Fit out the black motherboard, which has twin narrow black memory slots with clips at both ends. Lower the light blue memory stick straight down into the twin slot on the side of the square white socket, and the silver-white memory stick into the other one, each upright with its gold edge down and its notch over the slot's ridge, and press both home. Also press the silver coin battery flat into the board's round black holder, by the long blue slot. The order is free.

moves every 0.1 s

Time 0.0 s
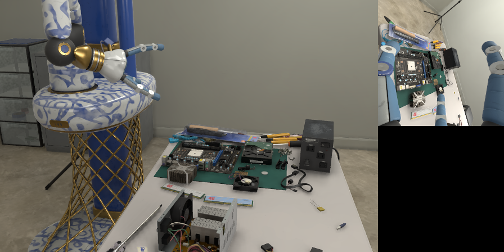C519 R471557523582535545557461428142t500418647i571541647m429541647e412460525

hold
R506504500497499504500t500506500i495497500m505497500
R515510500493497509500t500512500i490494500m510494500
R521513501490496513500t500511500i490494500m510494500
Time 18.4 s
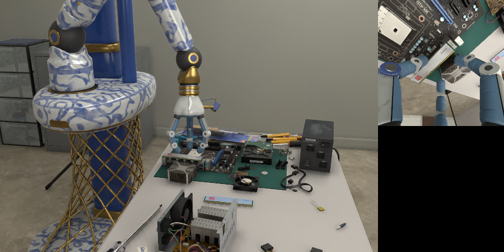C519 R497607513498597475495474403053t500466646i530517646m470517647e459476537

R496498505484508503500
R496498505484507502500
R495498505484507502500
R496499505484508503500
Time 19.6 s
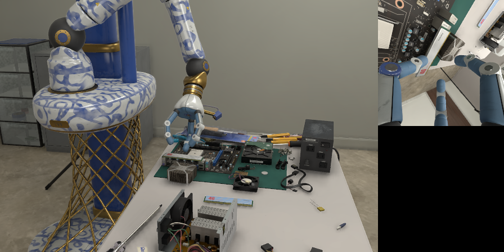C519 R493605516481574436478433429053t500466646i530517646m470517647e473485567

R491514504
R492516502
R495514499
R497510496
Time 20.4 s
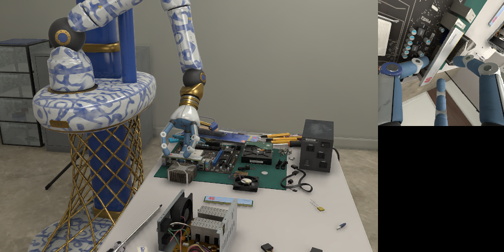C519 R490613513479574436478433429047t500468646i527516646m473515646e477491567

R507500498498500500500t500504500i498499501m503498501
R506500502498500500500t500503500i498499501m502499501
R503499503498500501500t500504500m504498500
R501499504497500501500t500504500i496498500m505497500e502503501
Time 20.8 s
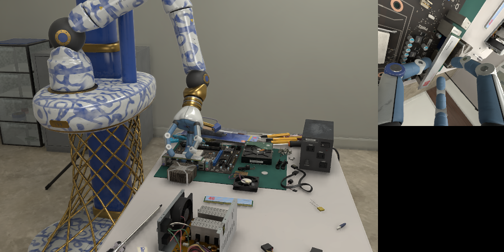C519 R492613513479572434479431431038t500473646i524514646m477513647e478493567

R501499504496500501500t500504500i496498500e502504500
R501499504495500501500t500504500i496498500m504498500e503505501
R501499504495500501500t500504500i496498500m504497500e503506502
R501500503497500501500t500504500i496498500m504497500
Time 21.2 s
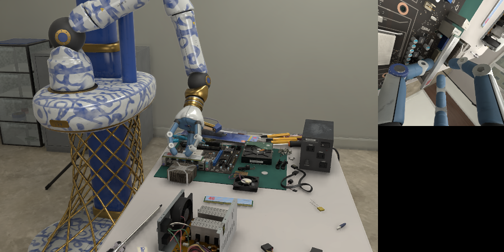C519 R492613515478568430480426435029t500477646i520512646m481511647e479495568

R501501503498500501500t500504500i496498500m504498500
R501501503498500501500t500504500i496497500m505498500
R500500503498500501500t500504500i496497500m505498500e502504499
Rt500504500i496497500m505497500e501502497
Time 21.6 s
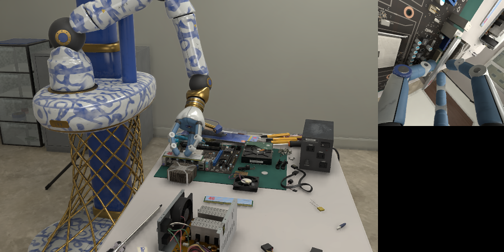C519 R493613516477565427481424438018t500483646i515509646m487508647e480497568

R500499500499500500500t500504500i496498500m505497500
Rt500504500i496498500m505497500
Rt500505500i496498500m505497499
Rt500499500i496497500m506496499
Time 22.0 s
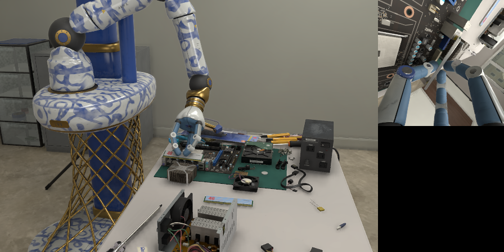C519 R493613516476564427481423439010t500486647i511507647m490507648e480497568

Ri496497500m506495499
R500499500i495497500
R500494501502500500500i495497499
R501489503504500499500t500502499i498498498m504496497
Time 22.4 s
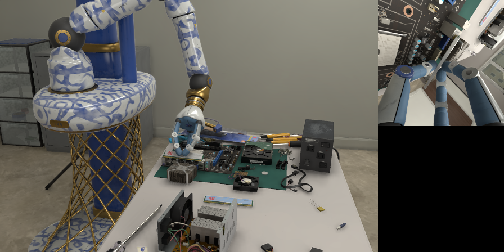C519 R493612516476565427481424438006t500484647i508504647m494504648e479495568

R504488507508501499500t500508497i492496495m510494494
R506489512512501499500t500512494i487493491m516491489
R508490515516501498500t500514493i484491489m518490487
R508490517518501497500
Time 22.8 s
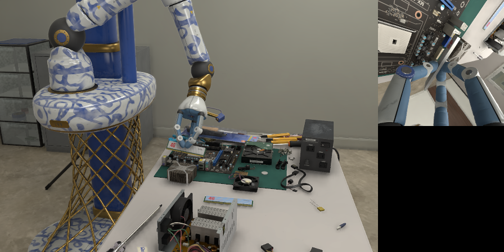C519 R495607522478576439479436427001t500486646i507503646m496503647e474486562

R509491517519502497500
R509492517519502498500
R509494518519502498500
R508496518519502498500
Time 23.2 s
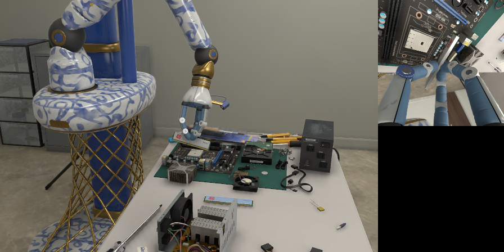C519 R499605530480591463474459413001t500486646i507503646m496503646e467480552

R509498517520501497500
R509501517520501497500
R508502517519502498500
R509503518519502498500
